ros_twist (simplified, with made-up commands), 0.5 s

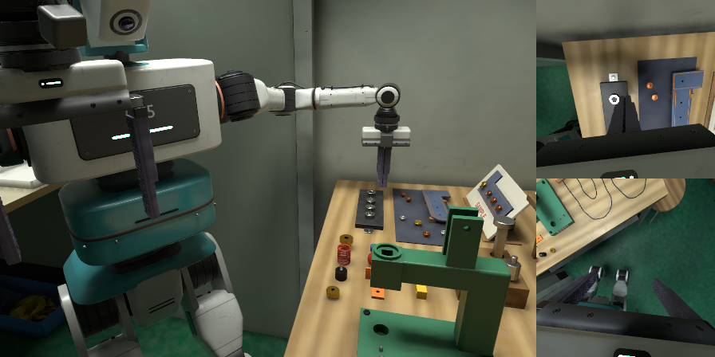R 349 -133 306, 0 0 -100, 0 -100 0, 128. L 120 680 59, 0 0 -100, 73 68 0, 2. Base. Camera 745 -165 485, -77 53 -37, 58 81 -5

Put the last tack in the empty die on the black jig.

right_twist: {linear: {x: 0.000, y: 0.000, z: 0.000}, angular: {x: 0.00, y: 0.00, z: 0.00}}
right_gripper: {position: 0.128}
left_twist: {linear: {x: -0.041, y: -0.043, z: -0.021}, angular: {x: 0.00, y: 0.00, z: 0.00}}
left_gripper: {position: 0.000}
cmd_vel: {linear: {x: 0.000, y: 0.000}, angular: {z: 0.000}}
